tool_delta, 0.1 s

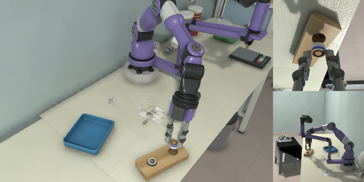R 111 530 449, -16 95 -26, 85 0 -53, 24. Camera 1357, 0 62 79, 100 -1 0

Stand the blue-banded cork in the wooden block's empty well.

R500501500500500499496
